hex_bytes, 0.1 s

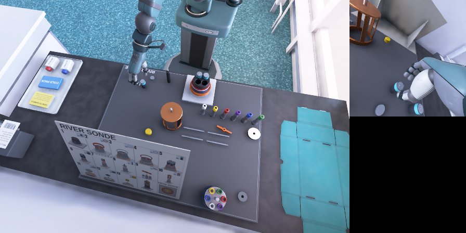R -174 649 447, 0 100 0, -58 0 -81, 43, tips 15 18 124, 24 75 126, 7 76 125. Base. Camera 732, -2 93 36, 100 2 0

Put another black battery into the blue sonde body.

7FC80484C8008008008E3800800800800800800800800800800800800
